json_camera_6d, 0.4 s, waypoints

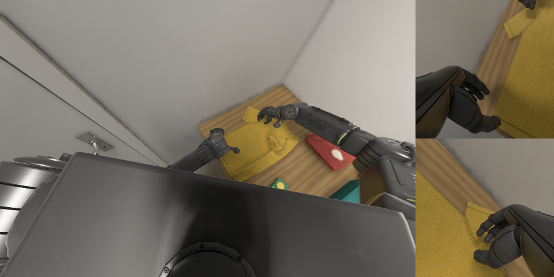R 299 -95 753, 4 45 89, -57 -72 39, 19, tips 10 23 104, 21 55 106, 3 54 105, -11 54 102, -23 56 92. L 56 10 687, 0 40 92, -11 91 -40, 37, tips 13 -14 104, 18 -64 105, 3 -64 106, -10 -65 102, -23 -67 92. Base. Camera 1502, 0 -41 -91
{"right": {"position": [0.299, -0.095, 0.753], "rotation": [-0.821, 0.523, -0.229, -0.570, -0.723, 0.390], "gripper": 0.019, "thumb": [0.010, 0.023, 0.104], "index": [0.021, 0.055, 0.106], "middle": [0.003, 0.054, 0.105], "ring": [-0.011, 0.054, 0.102], "little": [-0.023, 0.056, 0.092]}, "left": {"position": [0.056, 0.010, 0.687], "rotation": [0.994, 0.104, -0.041, -0.112, 0.910, -0.399], "gripper": 0.037, "thumb": [0.013, -0.014, 0.104], "index": [0.018, -0.064, 0.105], "middle": [0.003, -0.064, 0.106], "ring": [-0.010, -0.065, 0.102], "little": [-0.023, -0.067, 0.092]}, "base": [0.000, 0.000, 0.000]}

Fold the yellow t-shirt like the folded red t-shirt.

{"right": {"position": [0.281, -0.130, 0.770], "rotation": [-0.768, 0.585, -0.260, -0.640, -0.695, 0.328], "gripper": 0.029, "thumb": [0.011, 0.018, 0.105], "index": [0.018, 0.061, 0.106], "middle": [0.003, 0.061, 0.105], "ring": [-0.011, 0.061, 0.102], "little": [-0.023, 0.062, 0.092]}, "left": {"position": [0.055, 0.014, 0.698], "rotation": [0.999, 0.044, -0.024, -0.050, 0.921, -0.386], "gripper": 0.037, "thumb": [0.013, -0.015, 0.104], "index": [0.018, -0.065, 0.105], "middle": [0.003, -0.064, 0.106], "ring": [-0.010, -0.065, 0.102], "little": [-0.023, -0.066, 0.092]}, "base": [0.000, 0.000, 0.000]}
